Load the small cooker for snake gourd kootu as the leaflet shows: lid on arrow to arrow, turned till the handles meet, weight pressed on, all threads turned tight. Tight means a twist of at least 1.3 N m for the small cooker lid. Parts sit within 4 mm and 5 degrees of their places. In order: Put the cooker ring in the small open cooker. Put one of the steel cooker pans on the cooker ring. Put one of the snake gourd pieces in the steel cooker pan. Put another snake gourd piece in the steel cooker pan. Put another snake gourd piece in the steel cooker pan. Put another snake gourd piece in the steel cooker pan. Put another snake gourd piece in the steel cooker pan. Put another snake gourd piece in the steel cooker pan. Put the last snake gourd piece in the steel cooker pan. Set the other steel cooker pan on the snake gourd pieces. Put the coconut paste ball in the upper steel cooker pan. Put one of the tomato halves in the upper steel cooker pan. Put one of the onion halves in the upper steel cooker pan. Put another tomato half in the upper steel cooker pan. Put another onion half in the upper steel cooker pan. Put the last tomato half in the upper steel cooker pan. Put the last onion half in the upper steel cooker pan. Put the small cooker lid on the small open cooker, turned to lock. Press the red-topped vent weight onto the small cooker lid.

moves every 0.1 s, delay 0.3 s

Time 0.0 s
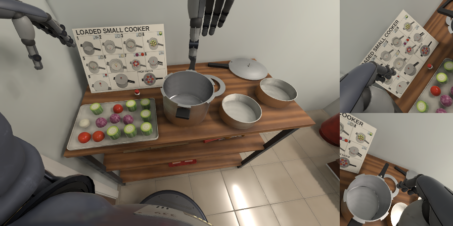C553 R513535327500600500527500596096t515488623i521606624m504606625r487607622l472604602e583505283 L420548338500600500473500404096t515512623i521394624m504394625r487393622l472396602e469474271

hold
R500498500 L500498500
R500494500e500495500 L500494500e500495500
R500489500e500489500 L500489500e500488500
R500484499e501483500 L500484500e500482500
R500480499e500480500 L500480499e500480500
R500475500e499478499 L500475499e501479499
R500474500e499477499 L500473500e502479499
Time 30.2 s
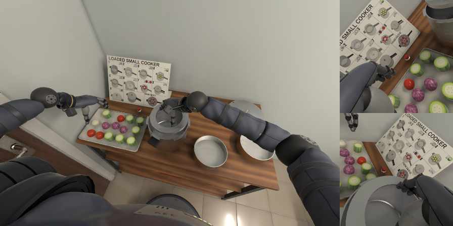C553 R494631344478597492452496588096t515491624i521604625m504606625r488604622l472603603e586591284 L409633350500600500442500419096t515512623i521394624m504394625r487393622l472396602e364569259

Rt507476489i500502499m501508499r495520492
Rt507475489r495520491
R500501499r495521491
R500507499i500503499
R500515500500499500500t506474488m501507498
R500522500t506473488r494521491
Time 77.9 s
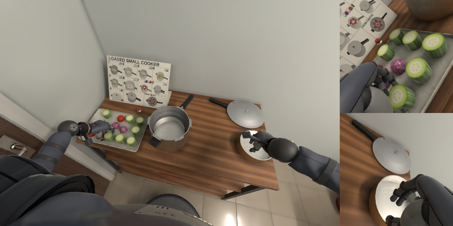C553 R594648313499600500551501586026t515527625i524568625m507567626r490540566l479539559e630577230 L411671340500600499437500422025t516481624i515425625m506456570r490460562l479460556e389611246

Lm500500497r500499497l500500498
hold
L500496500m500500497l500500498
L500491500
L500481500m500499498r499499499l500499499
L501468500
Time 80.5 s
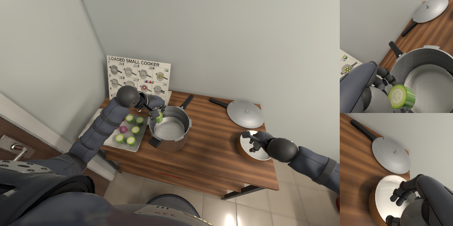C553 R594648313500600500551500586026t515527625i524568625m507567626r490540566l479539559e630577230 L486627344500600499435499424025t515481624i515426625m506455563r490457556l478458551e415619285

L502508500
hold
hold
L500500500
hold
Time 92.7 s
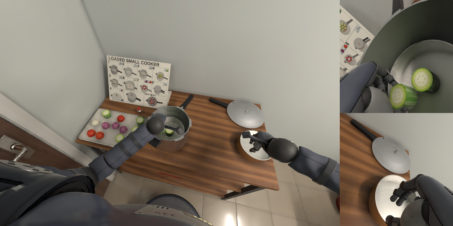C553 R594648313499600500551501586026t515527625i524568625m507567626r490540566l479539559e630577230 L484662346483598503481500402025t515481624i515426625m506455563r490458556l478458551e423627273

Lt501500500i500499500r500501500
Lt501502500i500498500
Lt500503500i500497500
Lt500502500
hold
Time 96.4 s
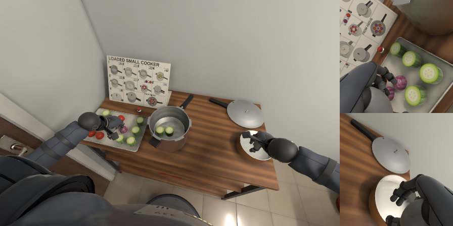C553 R594648313499600500551501586026t515527625i524568625m507567626r490540566l479539559e630577230 L427656337476597494452483414038t515490624i515417625m506456574r490460566l479461559e380602254

L500510500
L500519500
L500526499499499500500
L500525499
L500521500
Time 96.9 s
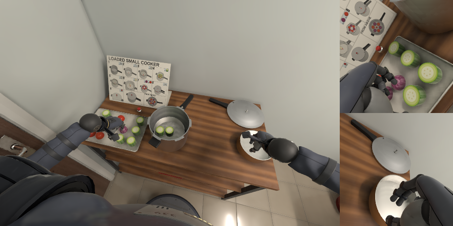C553 R594648313499600500551500586026t515527625i524568625m507567626r490540566l479539559e630577230 L427659337476597494452483414038t515490624i515417625m506456574r490460566l479461559e381603254

L501515500
L500510500
hold
hold
hold
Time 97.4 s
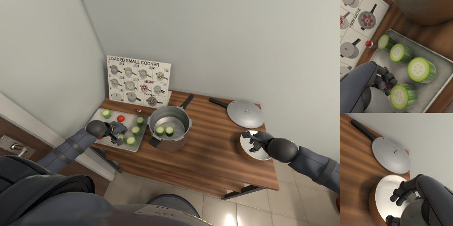C553 R594648313499600500551500586026t515527625i524568625m507567626r490540566l479539559e630577230 L428670337476597493453482414038t515490624i515417625m506456574r490460566l479461559e384607253

Lt500494500i500505500
hold
Li500505500
Lt500496500i500505500
Lt500497500i500505500
Lt500501500i500501500
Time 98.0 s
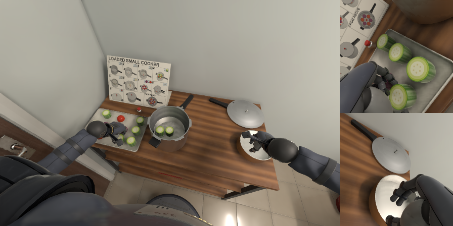C553 R594648313499600500551500586026t515527625i524568625m507567626r490540566l479539559e630577230 L427671337476597493453482414031t515485624i515421625m506456574r490460566l479461559e385607253

Lt501496499i501504499
Lt501491499i501508499m500500497r500500498l500499498
Lt501488498i501511498r500500497l501500497
Lm500500497l501500497
Lt501488498i501512498m500500497r500500497l501500497
Lm500500497r500500497
Lm500500497l500500498
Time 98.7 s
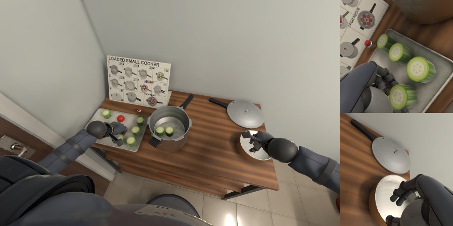C553 R594648313499600500551500586026t515527625i524568625m507567626r490540566l479539559e630577230 L427671337476597493453482414027t515482624i516425625m506456572r490460564l479461558e385607253

Lt500490499m500500497r500500497l500500498
hold
Lm500500497r500499497l500499498
hold
L500497500
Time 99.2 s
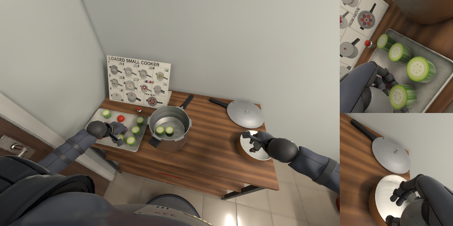C553 R594648313499600500551500586026t515527625i524568625m507567626r490540566l479539559e630577230 L427671337476597493453482414026t515481624i515425625m506456567r491460560l479461554e385607253

L500491500t501489498m500499498r499499499l500499499
L500480500
L500467500
L502456500500501500500r500499499l500499499e489487505
L505450501500502499500
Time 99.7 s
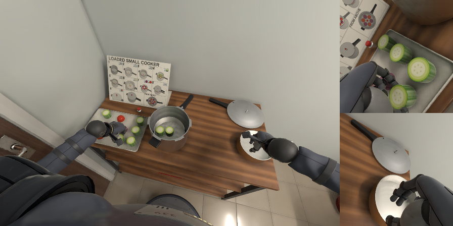C553 R594648313499600500551500586026t515527625i524568625m507567626r490540566l479539559e630577230 L427669337476597493453482414026t515482624i515426625m506456564r490459557l479460552e384607253

L512449504500505500500
L520451507500508500500
L529458510500511500500
L537468512499514500500
L543478514499517500500
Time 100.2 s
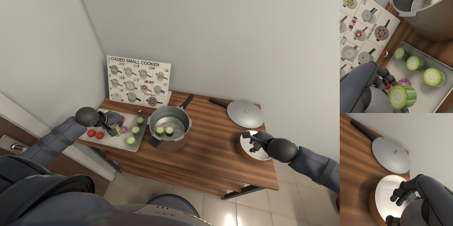C553 R594648313499600500551500586026t515527625i524568625m507567626r490540566l479539559e630577231 L430647338476597495449483415026t515481624i515425625m506455563r490458556l478458551e379600258

L546488514500518500500
L547494514500518499500
L547497515500518499500
L546499515500518499500e536514531
L546499514500518500500
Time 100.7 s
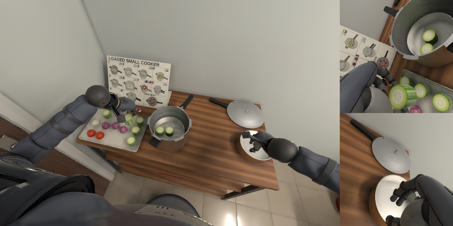C553 R594648313499600500551500586026t515527625i524568625m507567626r490540566l479539559e630577230 L450631344475597501429482432026t515481624i515425625m506455563r490458556l478458551e385601279

L546499514501518499500
L544499514501517499500
L539499512500515500500
L532498510500513500500
L523499507500510499500
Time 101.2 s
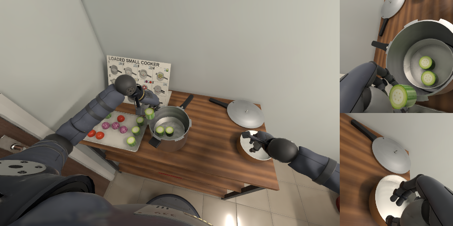C553 R594648313499600500551500586026t515527625i524568625m507567626r490540566l479539559e630577230 L478630353478597510409483463026t515481624i515425625m506455563r490458556l478458551e408607299

L514500504500506499500
L507500502500503499500
hold
hold
hold
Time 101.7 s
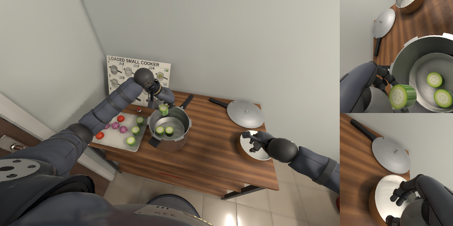C553 R594648313499600500551501586026t515527625i524568625m507567626r490540566l479539559e630577230 L491630357480597513404483480026t515481624i515425625m506455563r490458556l478458551e417606305

L500505499501500500500
L500512499
L500524499
L500535500
L500542500
